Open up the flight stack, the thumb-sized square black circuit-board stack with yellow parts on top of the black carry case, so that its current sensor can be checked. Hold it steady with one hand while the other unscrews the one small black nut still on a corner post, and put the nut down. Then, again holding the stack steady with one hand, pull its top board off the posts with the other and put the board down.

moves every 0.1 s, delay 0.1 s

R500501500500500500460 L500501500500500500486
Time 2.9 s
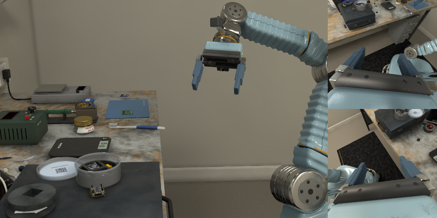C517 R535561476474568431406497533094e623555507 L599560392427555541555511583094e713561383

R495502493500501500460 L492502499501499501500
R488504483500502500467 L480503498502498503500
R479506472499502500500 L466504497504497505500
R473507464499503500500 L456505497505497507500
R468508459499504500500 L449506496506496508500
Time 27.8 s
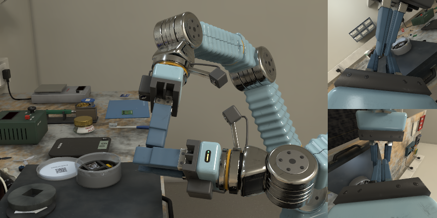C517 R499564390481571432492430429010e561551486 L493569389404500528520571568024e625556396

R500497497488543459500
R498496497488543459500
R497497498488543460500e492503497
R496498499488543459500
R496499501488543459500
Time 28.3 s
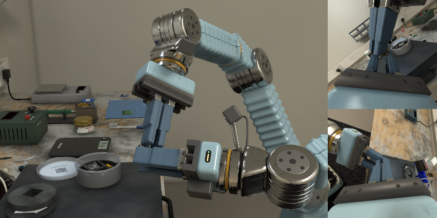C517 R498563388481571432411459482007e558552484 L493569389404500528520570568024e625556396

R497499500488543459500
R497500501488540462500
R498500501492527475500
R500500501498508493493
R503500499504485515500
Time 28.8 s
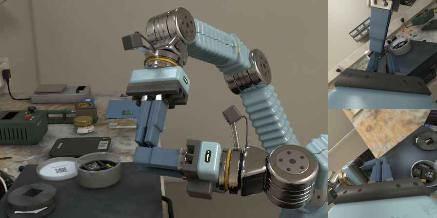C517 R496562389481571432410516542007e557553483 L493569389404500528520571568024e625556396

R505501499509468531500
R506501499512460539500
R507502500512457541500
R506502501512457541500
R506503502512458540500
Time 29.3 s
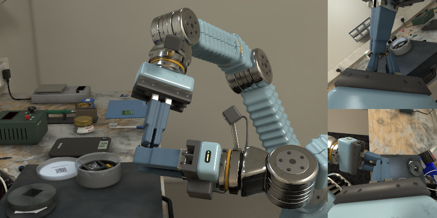C517 R498563389481571432410459484003e558552484 L493569389404500528520571568024e625556396

R505504502512457541500
R504504503512456541500
R503504504512457541500
R503504504512460539500
R502503503508474526500
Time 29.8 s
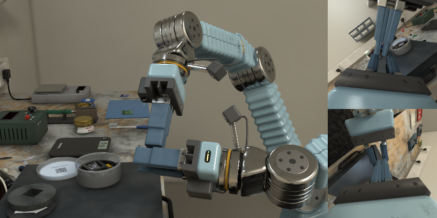C517 R500564390481570432490429430003e560551486 L492569389404500528520571568024e625556396

R502501501503492508510
R501499499496514486506
R501498497491532469500
R500497497489541461500
R499497497488543459500
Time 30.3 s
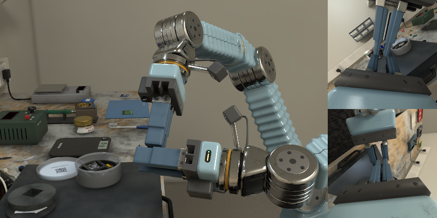C517 R500564389481571432472430435008e560551486 L493569389404500528520571568024e625556396

R498497497488543459500
R497497498487543459500
R497498499488543459500
R496499500488543459500
R496500501488543459500e494502499
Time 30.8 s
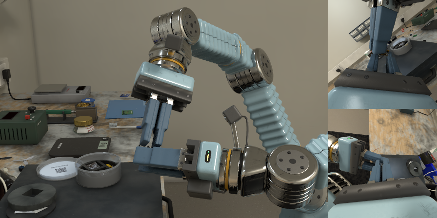C517 R498563389481571432404472497009e558552484 L493569389404500528520571568024e625556396

R496499501489540463500
R498500501493526476500
R501501500497508492491
R503501500504485514500
R505500499509468531500
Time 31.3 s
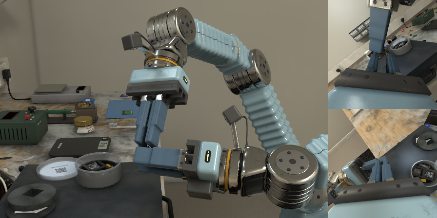C517 R496563389481571432409513539004e557553483 L493569389404500528520571568024e625556396

R506501499511460539500
R507501500512457541500
R507502501512457542500
R506503502512456542500
R505503503512457541500
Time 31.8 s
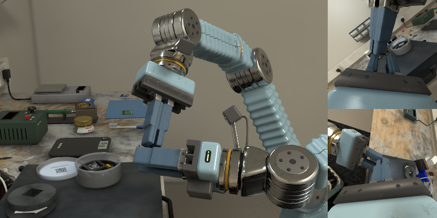C517 R499563389480571432420448469003e558552485 L493569389404500528520571568024e625556396

R504504503513457541500
R503504503512457541500
R503504504511460538500
R502503503508474525500
R502501501503492508510
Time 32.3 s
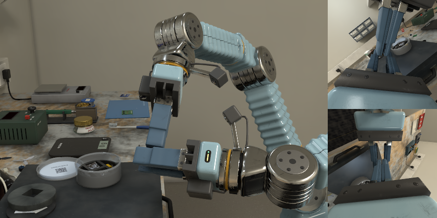C517 R500565390481570432506431428003e561551487 L493569389404500528520571568024e625556396

R501499498496514486505
R501497497491532469500
R500497497489541461500
R499497498488543459500
R498497498488543460500
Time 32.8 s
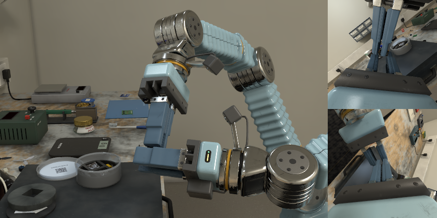C517 R499564389481571432452433443007e560552486 L493569389404500528520570568024e625556396

R497497498488542460500
R496498499488543459500
R496499500487543459500
R496499501488543459500
R496499501489541462500
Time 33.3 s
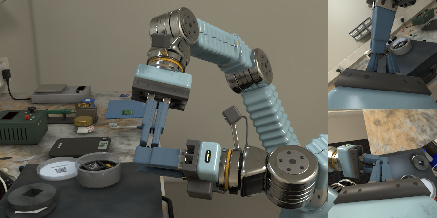C517 R497563389481571432402486513007e558552484 L493569389404500528520570568024e625556396

R498500501493527475500
R501501500497508493493
R503501500504485514500
R505500499509468531500e498501503
R507501499511459539500
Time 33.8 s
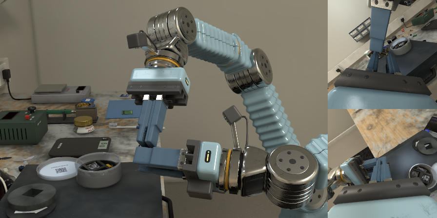C517 R496562389481571432404502529003e557552483 L493569389404500528520571568024e625556396

R507502500512457541500
R506502501512458541500
R506503502512457541500
R505504503512457540500
R504504503512457541500
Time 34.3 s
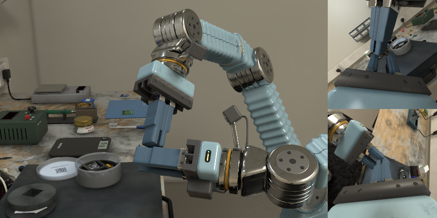C517 R499563389481570432434439456003e559552485 L493569389404500528520571568024e625556396

R503504503512457541500
R503504504512460539500
R502503503508474525500
hold
hold
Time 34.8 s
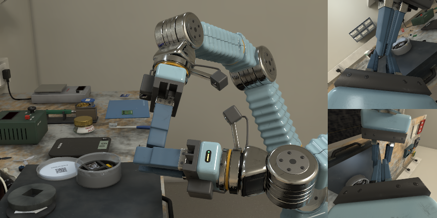C517 R500565390481571432511433427003e561551487 L493569389404500528520571568024e625556396

hold
R501499498495517484510
R501498497491533469505
R500497497488542460500
R500497497488542459500
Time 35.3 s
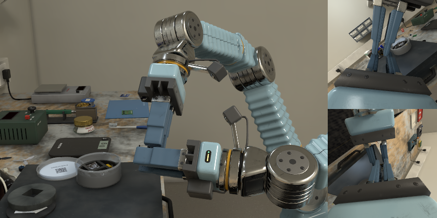C517 R500564389481571432472430435006e560551486 L493569389404500528520571568024e625556396

R498496497488543459500
R497497498488543459500
R497498499488543459500
R496499500488543459500
R496500501488543460500
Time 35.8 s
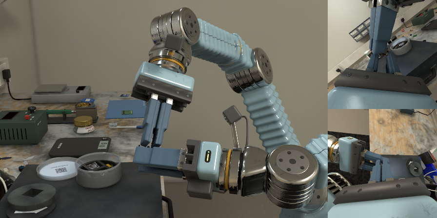C517 R498563388481571432404472497007e558552484 L493569389404500528520571568024e625556396

R496500502489540462500
R498499501493526475500
R500500500498508493493
R504501499504486515500
R506501499509468531500e499501504
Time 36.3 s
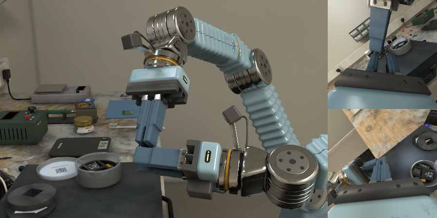C517 R496562389481571432409513539003e557552483 L493569389404500528520571568024e625556396

R506501500512459539500
R506502501512457541500
R506502501512457541500
R506503502512457540500
R505504502512457541500
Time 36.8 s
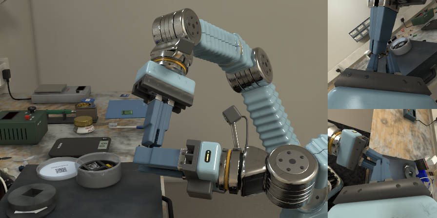C517 R499563389481571432420448469003e558552485 L493569389404500528520571568024e625556396

R504504503512458541500
R503504504513457541500
R502504504512460538500
R502503503508474525500
R502501501502492508510
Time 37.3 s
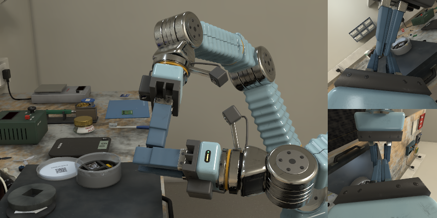C517 R500565390481571432505432427003e560551486 L492569389404500528520571568024e625556396

R501499499496514486505
R500498497491532470500
R499497497489541462500
R499497497488543459500
R498497498488543459500
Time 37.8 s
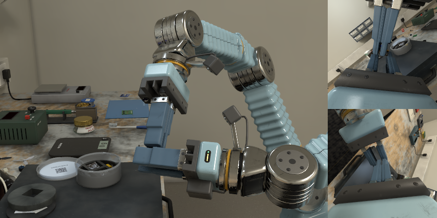C517 R499564389481571432453433443007e560551486 L492569389404500528520570568024e625556396

R498497498488543459500
R497498499488542460500
R496498499488543460500
R496499500488543460500
R496500501488540463500
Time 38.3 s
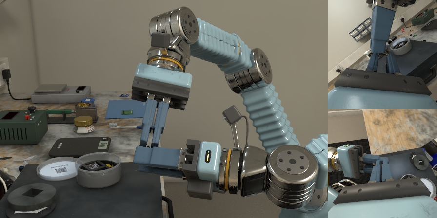C517 R497562388481571432402486513007e557552484 L493569389404500528520570568024e625556396

R498500502492526475500
R500500501498508493493
R504500499504485514500
R506501499509468531500
R507501499511459539500e499501504
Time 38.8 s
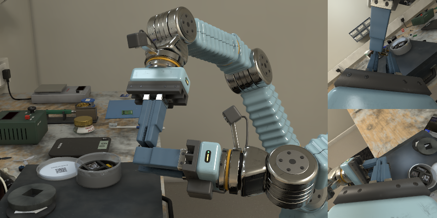C517 R497562389481571432404502529003e557552483 L493569389404500528520571568024e625556396

R507502500512457541500
R506503501512458541500
R506503502512457541500
R505503503512457540500
R504504503513457540500
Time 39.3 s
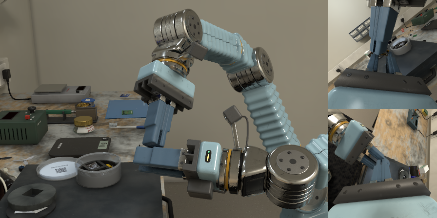C517 R499563389481570432434439456003e559552485 L493569389404500528520571568024e625556396

R503504503512458541500
R502504504511460539500
R502503503507474525500
R501502501503492508510
R501499499497515486505
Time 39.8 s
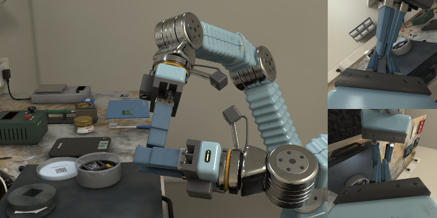C517 R500565390481571432511432427004e561551487 L492569389404500528520571568024e625556396

R501498498491532469500
R500497497488541460500
R499497497488543459500
R498497497488543459500
R497497498488543459500
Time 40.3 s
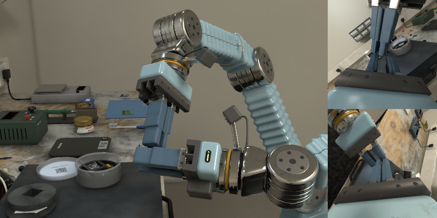C517 R499563389481571432436439454007e559552485 L493569389404500528520570568024e625556396

R496498499488543459500
R496499500488543460500
R496499501488543459500
R497499501489540462500
R498500501493526476500
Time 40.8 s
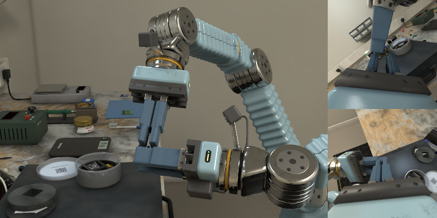C517 R496562389481571432404501528007e557552484 L493569389404500528520570568024e625556396

R501500500498508493493
R503501500504486514500
R505501499509468531500
R507501499511459539500
R506501500512457540500e499501504
